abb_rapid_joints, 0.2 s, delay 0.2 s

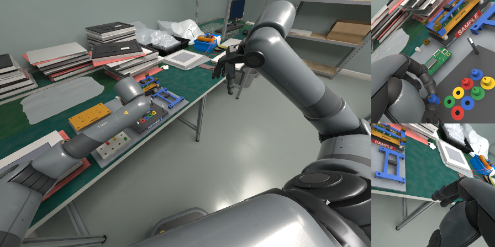R joints 25 71 3 133 67 -97 46, 504 -291 264, 0 0 -100, 100 0 0, 96, tips 17 -13 122, 29 106 123, 6 107 125, -18 107 121. L joints 53 35 -53 103 26 -99 82, 624 79 97, 2 2 -100, -93 -36 -2, 1, tips 17 -32 107, 25 -55 109, 6 -44 65, -13 -41 58. Torso joints 524. Base. Camera 125 -23 526, 63 -19 -75, -29 -96 0
T_ROB_R: MoveAbsJ [24.9,71.0,3.1,132.8,66.8,-97.0,45.6], vmax, fine, tool0;
T_ROB_R: g_MoveTo 96.0;
T_ROB_R: Set_thumb [16.8,-12.7,121.9];
T_ROB_R: Set_index [29.1,106.0,123.5];
T_ROB_R: Set_middle [5.6,107.0,124.6];
T_ROB_R: Set_ring [-18.0,106.8,121.1];
T_ROB_L: MoveAbsJ [53.3,35.3,-53.2,103.2,25.8,-98.6,82.1], vmax, fine, tool0;
T_ROB_L: g_MoveTo 0.7;
T_ROB_L: Set_thumb [16.6,-32.1,106.9];
T_ROB_L: Set_index [24.7,-55.2,108.8];
T_ROB_L: Set_middle [5.6,-43.5,65.3];
T_ROB_L: Set_ring [-13.4,-41.2,57.7];
Set_torso [524.0];
Set_base [0.0,0.0,0.0];

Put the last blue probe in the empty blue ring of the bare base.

T_ROB_R: MoveAbsJ [24.8,70.9,3.2,132.8,66.8,-97.0,45.5], vmax, fine, tool0;
T_ROB_L: MoveAbsJ [54.0,28.1,-58.1,93.3,21.2,-97.3,88.8], vmax, fine, tool0;
T_ROB_L: g_MoveTo 0.0;
T_ROB_L: Set_thumb [18.4,-37.7,104.8];
T_ROB_L: Set_index [24.7,-49.8,106.1];
T_ROB_L: Set_middle [5.6,-44.5,63.5];
T_ROB_L: Set_ring [-13.2,-41.3,57.4];
Set_base [-0.1,0.0,0.0];
